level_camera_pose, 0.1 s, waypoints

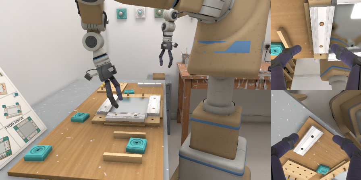R 189 227 1235, -7 100 -4, 47 0 -88, 66, tips 0 -42 146, 0 41 147. L -74 260 684, 32 95 -4, 14 -1 99, 57, tips 0 37 146, 0 -36 146. Base. Camera 374, -1 30 95, 100 3 0
R547557559493600496547500412066t500500500i500500500 L482565421532595496514499599057t500500500i500500500 B500500500

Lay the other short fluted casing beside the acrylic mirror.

R541560557487599495534500406066 L475558417519598497514500599057
